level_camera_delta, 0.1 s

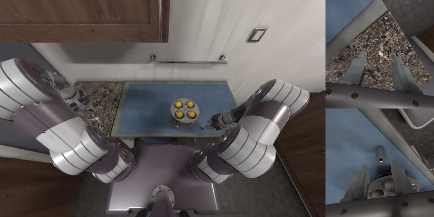R 314 687 306, -29 94 20, -55 1 -83, 42. L -426 522 322, -5 100 7, -75 0 -67, 50. Base. Head 0 57. Camera 1656, 0 84 54, 100 0 0

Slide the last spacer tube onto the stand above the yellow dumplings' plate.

R495521502500500499500 L500500500 B500500500 E501500
